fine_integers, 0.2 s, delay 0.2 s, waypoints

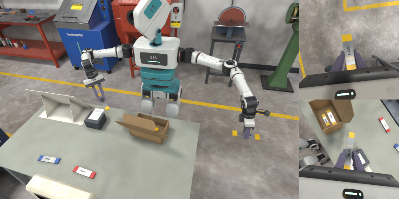R 475 -294 1033, 24 29 -92, 75 -66 -1, 25. L 480 658 926, 0 18 -98, 100 2 0, 38. Base. Camera 1287 347 1869, -70 -25 -67, -28 96 -7
47507,-29381,103255,-26650,-12086,-5208,2542,48041,65757,92639,-21122,-21481,-1927,3758,0,0,0

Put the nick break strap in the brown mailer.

49435,-15252,98526,-24217,-15074,-5173,1571,48020,65732,92830,-21062,-21504,-1824,2756,1,4,2
